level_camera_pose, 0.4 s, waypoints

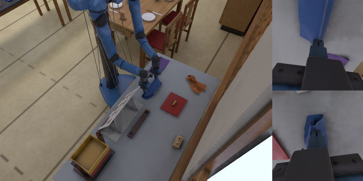R 79 1450 1019, 9 99 -5, -83 10 55, 2. L 188 1450 1182, 9 99 -6, -83 10 55, 2. Base. Camera 1531, 0 82 58, 100 0 0
R520862505509599495417510555002 L547863546509599494417510555002 B500500500

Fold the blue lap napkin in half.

R515867508515598490418518554000 L542868549515598491418518554000
